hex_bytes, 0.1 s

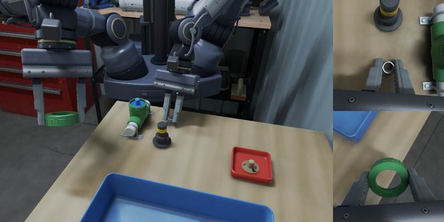R -188 282 385, 2 90 -44, -92 -16 -36, 56. L 19 408 565, -14 91 -39, -93 0 36, 17. Camera 433, 1 57 82, 100 -2 0

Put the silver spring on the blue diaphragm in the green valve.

8008008008008008009338048057EB800800800E93
